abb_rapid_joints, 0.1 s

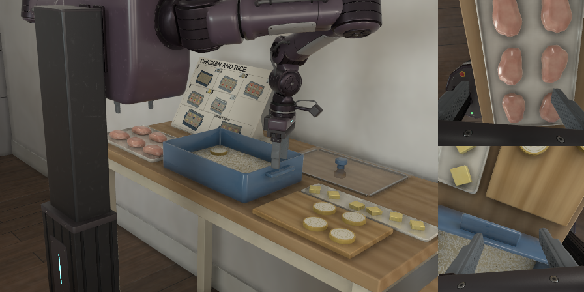R joints 104 54 -124 125 -67 -6 42, 360 -214 115, 0 0 -100, -90 -43 0, 74. L joints 104 95 -115 123 -81 -7 17, 322 399 140, 1 0 -100, 98 -18 1, 110. Torso joints 858. Base. Camera -621 -1003 560, 66 68 -31, 73 -69 2
T_ROB_R: MoveAbsJ [103.6,54.3,-123.6,125.3,-66.8,-6.0,42.2], vmax, fine, tool0;
T_ROB_R: g_MoveTo 73.5;
T_ROB_L: MoveAbsJ [104.4,95.0,-115.1,123.0,-81.0,-7.0,17.4], vmax, fine, tool0;
T_ROB_L: g_MoveTo 110.0;
Set_torso [857.6];
Set_base [0.0,0.0,0.0];

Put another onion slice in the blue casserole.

T_ROB_R: MoveAbsJ [105.2,63.6,-125.7,123.4,-67.8,-6.2,31.2], vmax, fine, tool0;
T_ROB_L: MoveAbsJ [104.4,94.9,-115.1,123.0,-81.1,-7.0,17.5], vmax, fine, tool0;
Set_base [0.1,0.0,0.0];
